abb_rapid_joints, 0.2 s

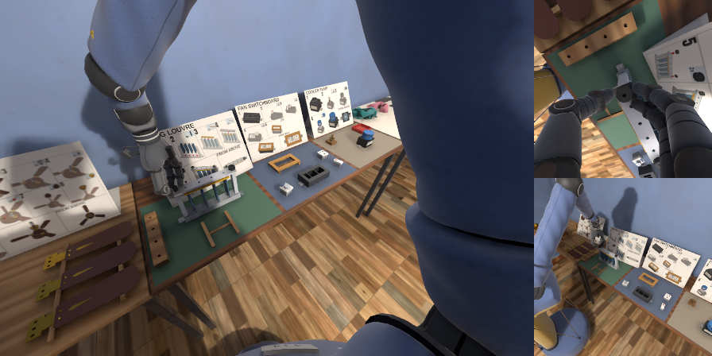R joints 142 -8 -132 107 -29 37 -147, 625 190 173, 0 -1 -100, 99 -13 0, 29, tips 0 -26 176, 15 24 178, -15 26 179. Torso joints 565. Base. Camera 137 -20 588, 73 -17 -66, -23 -97 0
MoveAbsJ [142.1,-8.4,-132.1,107.0,-29.1,36.9,-147.0], vmax, fine, tool0;
g_MoveTo 28.9;
Set_thumb [0.0,-26.3,176.4];
Set_index [15.2,24.1,177.6];
Set_middle [-15.2,26.2,179.2];
Set_torso [564.8];
Set_base [0.0,0.0,0.0];

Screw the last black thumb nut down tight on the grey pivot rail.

MoveAbsJ [142.1,-8.3,-132.0,107.0,-29.1,36.9,-146.7], vmax, fine, tool0;
g_MoveTo 18.2;
Set_thumb [0.0,-18.8,176.4];
Set_index [15.2,17.1,177.6];
Set_middle [-15.2,17.1,178.1];
